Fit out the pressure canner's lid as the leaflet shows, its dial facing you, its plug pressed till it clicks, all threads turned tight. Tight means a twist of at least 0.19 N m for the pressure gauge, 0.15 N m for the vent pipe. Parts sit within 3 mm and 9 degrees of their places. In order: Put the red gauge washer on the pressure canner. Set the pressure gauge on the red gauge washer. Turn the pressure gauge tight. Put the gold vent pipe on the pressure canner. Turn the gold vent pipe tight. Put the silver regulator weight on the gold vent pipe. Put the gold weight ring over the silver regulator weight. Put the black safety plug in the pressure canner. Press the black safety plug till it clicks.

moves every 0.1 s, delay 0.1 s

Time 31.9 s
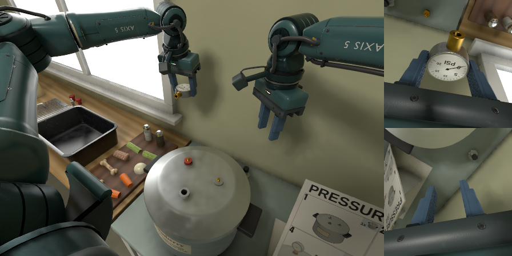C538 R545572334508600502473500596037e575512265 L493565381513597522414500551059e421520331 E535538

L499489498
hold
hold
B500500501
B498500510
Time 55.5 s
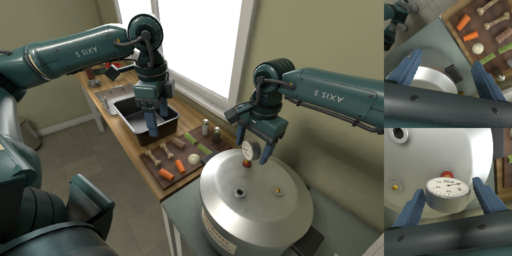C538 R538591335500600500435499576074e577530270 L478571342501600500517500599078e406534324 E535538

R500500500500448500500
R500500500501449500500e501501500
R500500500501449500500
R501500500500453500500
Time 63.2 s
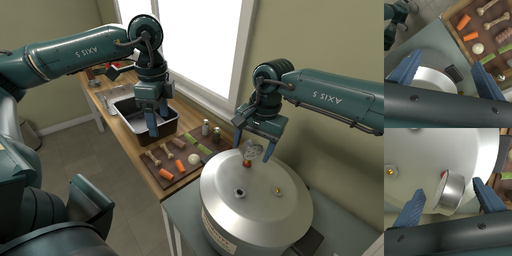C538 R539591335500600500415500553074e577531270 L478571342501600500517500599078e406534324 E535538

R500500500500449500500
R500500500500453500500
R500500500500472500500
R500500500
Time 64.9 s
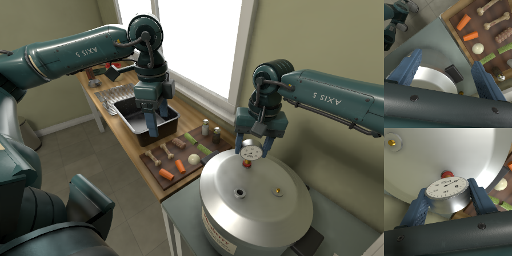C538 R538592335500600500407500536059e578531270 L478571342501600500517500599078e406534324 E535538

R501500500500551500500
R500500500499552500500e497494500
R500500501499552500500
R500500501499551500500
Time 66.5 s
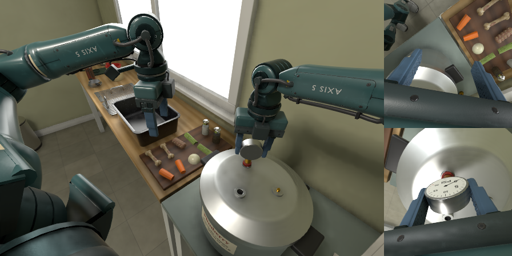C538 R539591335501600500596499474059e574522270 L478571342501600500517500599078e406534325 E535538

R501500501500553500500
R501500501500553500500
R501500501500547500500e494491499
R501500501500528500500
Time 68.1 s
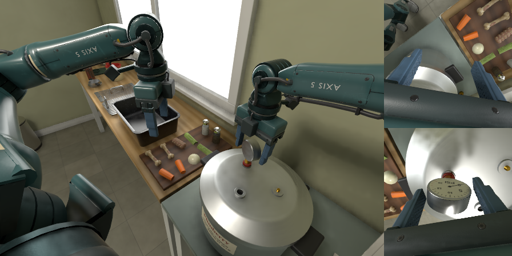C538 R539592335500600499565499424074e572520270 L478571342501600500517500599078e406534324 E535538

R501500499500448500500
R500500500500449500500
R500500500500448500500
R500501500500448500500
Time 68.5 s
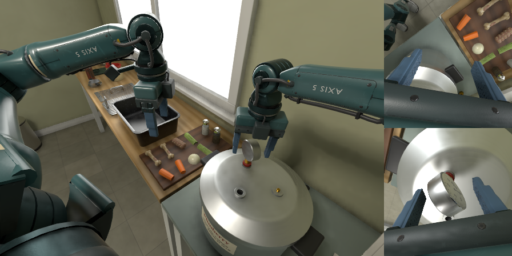C538 R539591335500600500600500492074e574523270 L478571342501600500517500599078e406534324 E535538

R500500500501448500500
R500500500501448500500e502501500
R500500500500448500500
R500500500500448500500
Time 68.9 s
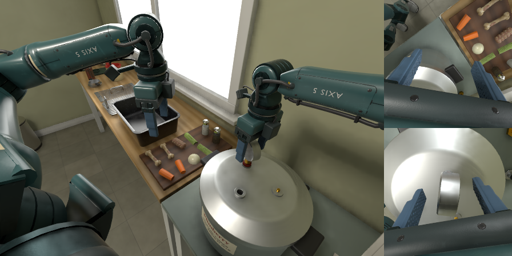C538 R539592335500600500576499565074e576526270 L478571342501600500517500599078e406534324 E535538

R500500500500449500500
R500500500500448500500
R500500500500448500500
R500500500500462500500
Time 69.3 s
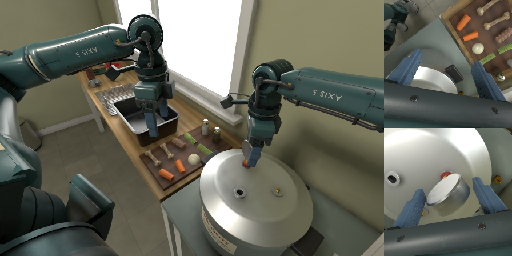C538 R539592335500600500508500600074e576528270 L478571342501600500517500599078e406534324 E535538

R499500500500483500500
hold
R500500500500500500480
hold
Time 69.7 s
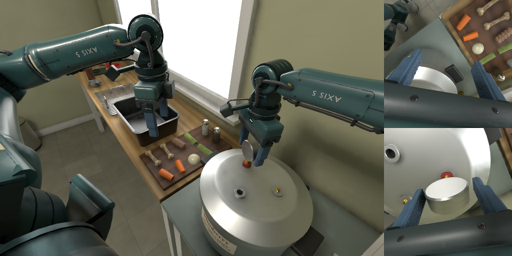C538 R538592335500600500473500596074e577529270 L478571342501600500517500599078e406534324 E535538

hold
hold
hold
R500500500500514500500
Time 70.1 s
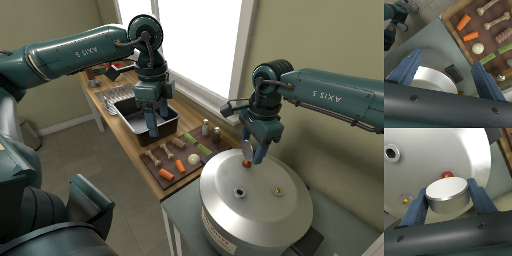C538 R539592335500600500473500596059e577529270 L478571342501600500517500599078e406534324 E535538

R500500500500535500493
R500500500500547500504
R499500500500550500500
R499500501500551500500
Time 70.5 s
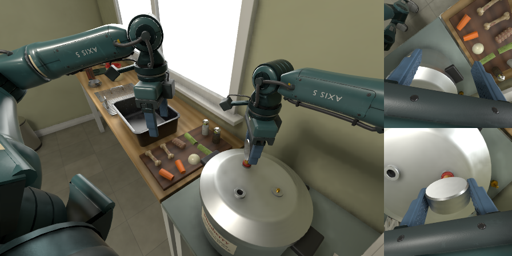C538 R539592335500600500526500597059e576528270 L478571342501600500517500599078e406534324 E535538

R499501501500552500500e496493500
R500501501500551500500
R500501501500551500500
R500501501500552500500
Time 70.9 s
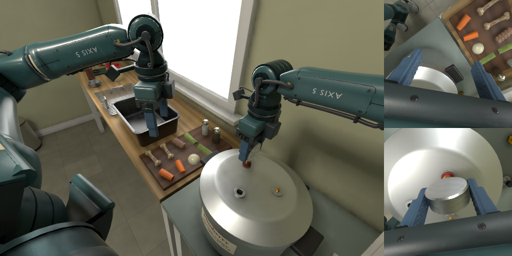C538 R539592335500600500581499559059e575525270 L478571342501600500517500599078e406534325 E535538

R500501501499552500500
R500501501499552500500
R500501501500551500500
R500501501500545500500
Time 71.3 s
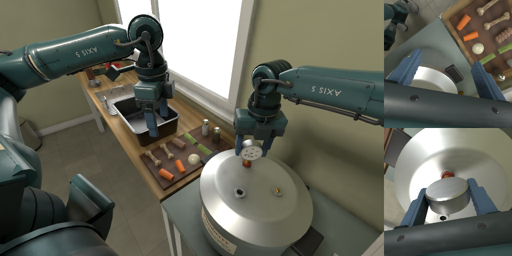C538 R539592335501600500597499475059e574523270 L478571342501600500517500599078e406534325 E535538

R500501501500535500500
R500501501500530500500e496494499
R500501501500528500500
R500501501500520500500
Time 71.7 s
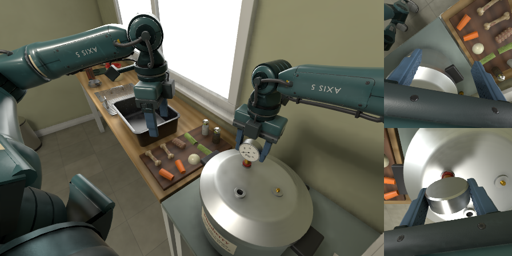C538 R538592335500600500571499430059e572520270 L477571342501600500517500599078e406534325 E535538

R500501501500510500500
hold
hold
R500501501500500500516
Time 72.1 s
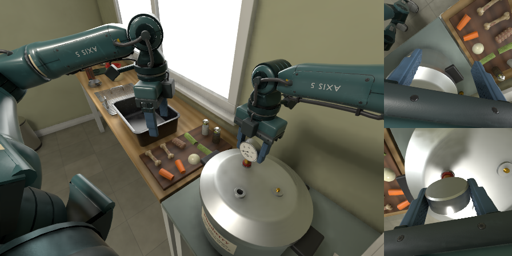C538 R538592335500600500561499421059e572520270 L478571342501600500517500599078e406534325 E535538

hold
hold
hold
hold
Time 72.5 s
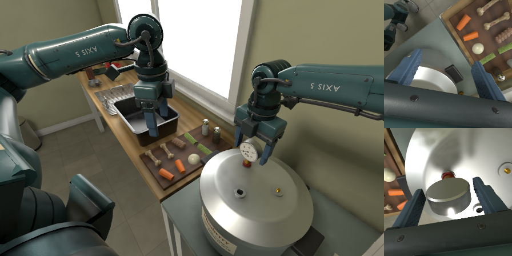C538 R538592335501600500561499421075e572520270 L478571342501600500517500599078e406534324 E535538

hold
R500492500
R500482500
R500474500
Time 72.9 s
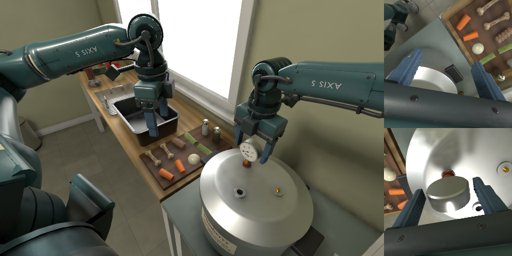C538 R538589335500600500561500421075e572519269 L478571342501600500517500599078e406534324 E535538

R500470499
R500469500
R500471500
R500478500
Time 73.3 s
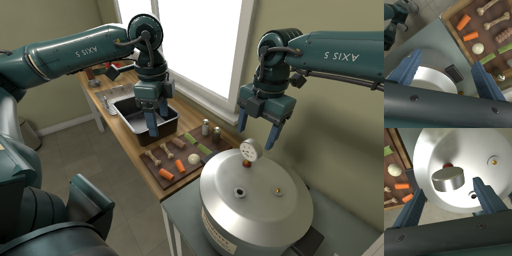C538 R538576335501600500561500421075e571514268 L478571342501600500517500599078e406534324 E535538

R500485500
R500493499
R500498500
hold
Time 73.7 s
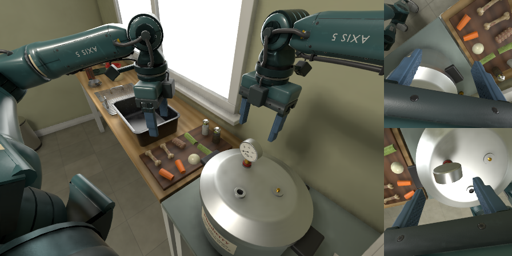C538 R539571335501600500561499421075e570511267 L478571342501600500517500599078e406534324 E535538

hold
B500500499
B500500493
B500500481
B500500466
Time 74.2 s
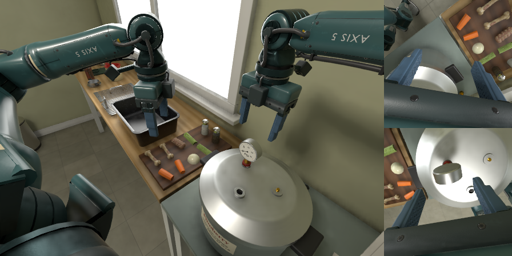C538 R539571335501600500561499421075e571511266 L478571342501600500517500599078e407534325 E535538

B501500453
B501500443
B501500435
B501500430
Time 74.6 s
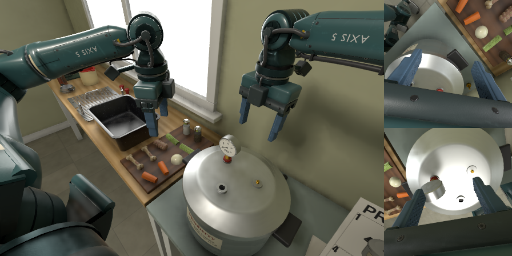C538 R539571335501600500561499421075e570511267 L478571342501600500517500599078e406534324 E535538

B501500428
B501500428
B501500431
B500500435
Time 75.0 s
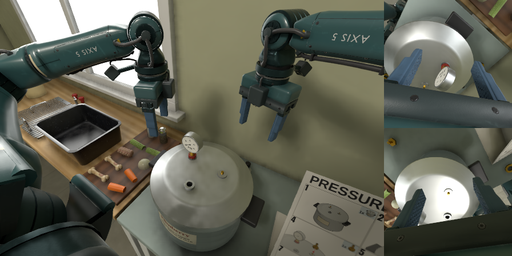C538 R538571335500600500561500421075e570511267 L477571342500600500517500599078e406534324 E535538

B500500445
B501500455
B501500468
B500500482
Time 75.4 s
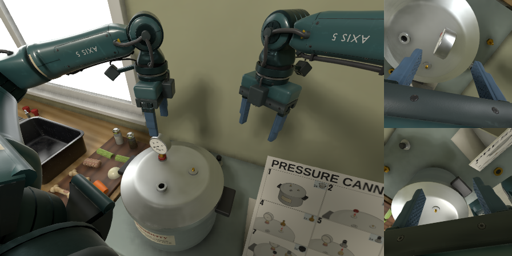C538 R538571335500600500561500421075e570511267 L477571342500600500517500599078e406534325 E535538

hold
hold
hold
hold
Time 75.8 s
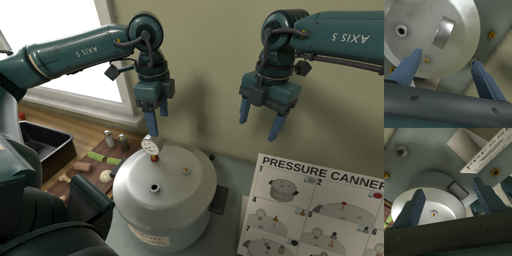C538 R538571335500600500561500421075e570511267 L478571342500600500517500599078e406534325 E535538

hold
hold
hold
L501500511500503500468
L503501523501506500500
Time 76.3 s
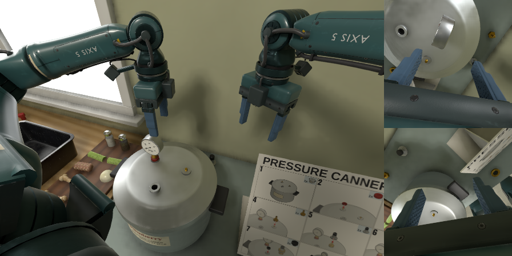C538 R539571335501600500561499421075e570511267 L478571342501600500517500599078e406534324 E535538

L506502535502508499500
L507502544502510499500
L507504548502512499500
L507509550503513499500
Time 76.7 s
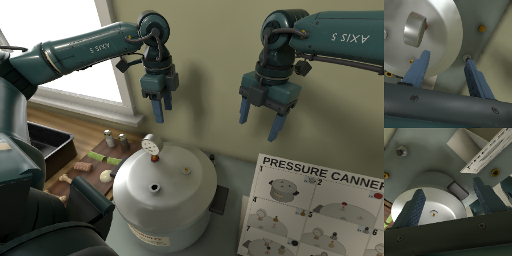C538 R538571335501600500561499421075e570511267 L480572356502600502528498596050e411534328 E535538

L507515550503513499500
L507521548503512500500
L506530542503510500500e519504510
L505538535503509499500e515508508
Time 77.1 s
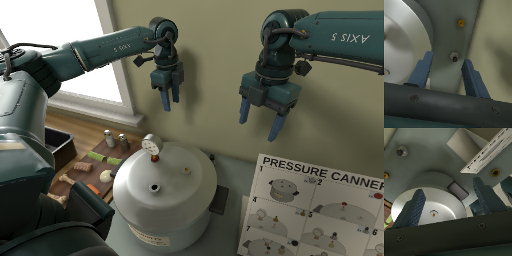C538 R538571335501600500561499421075e570511267 L483578378503600504546494589046e420535333 E535538

L503545525502506499500e510512505
L502550515502504500500e509514505
L501553507
L501552502
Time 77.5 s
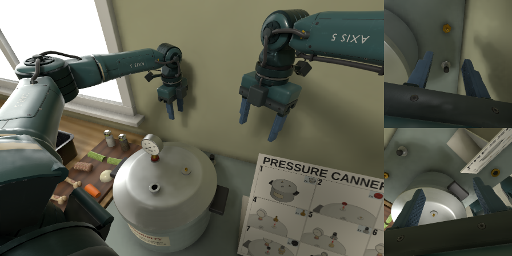C538 R539571335501600500561499421075e570511267 L485597389504600507554492584046e425539336 E535538

L500553500
L500552500
L499547500
L500542499
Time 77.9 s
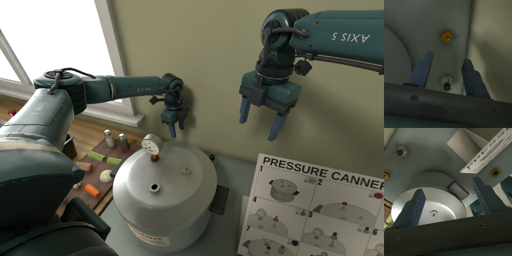C538 R538571335501600500561499421075e570511267 L485620390505600507554491584046e428547337 E535538

L500531499
L500521500
L500510500
L500503500
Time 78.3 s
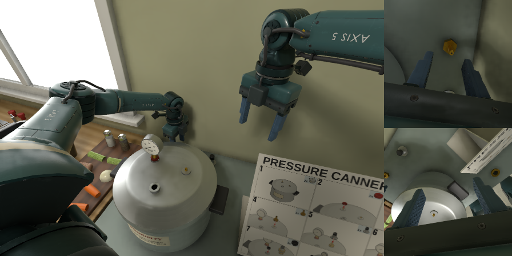C538 R538571335501600500561499421075e570511267 L485634390505600507554491584046e431553337 E535538

hold
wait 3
L499499500
hold
hold
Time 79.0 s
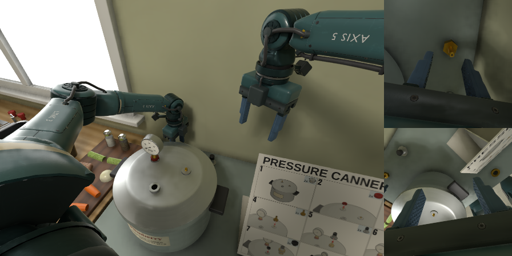C538 R538571335501600500561499421075e570511267 L485635390505600508554491584046e431553337 E535538

hold
L502508503
L504518506
L504525505
L502527502
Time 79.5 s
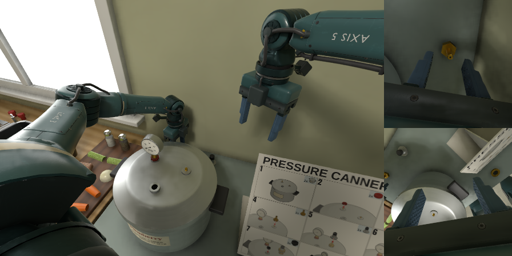C538 R538571335501600500561499421075e570511267 L485638391505600507554491584046e433555338 E535538

L500522500500500500500
L499516500
L500508500
hold
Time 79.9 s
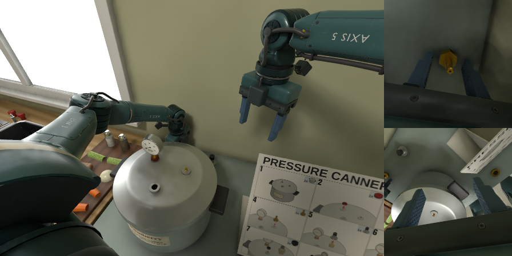C538 R538571335501600500561499421075e570511267 L486648392505600507554491584046e437560338 E535538

hold
L500499500500500500474
hold
hold
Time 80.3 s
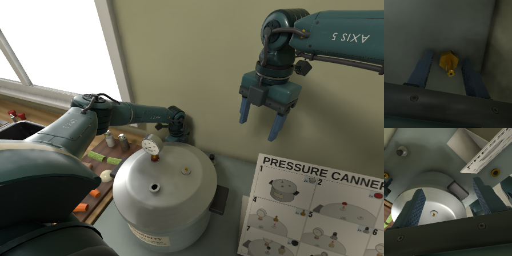C538 R538571335501600500561499421075e570511267 L486649392505600507554491584042e438560338 E535538

hold
hold
hold
hold
L500500500500500500492
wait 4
R502500492 L500490500
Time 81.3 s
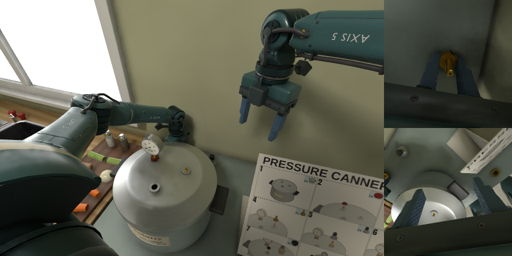C538 R538571335501600500561499421075e570511267 L486649392505600507554491584026e438560338 E535538

R505500483 L500477500e495485503
R508499473 L500465501e490480501
R510499466 L501457500
R512499462 L500451499500499500500
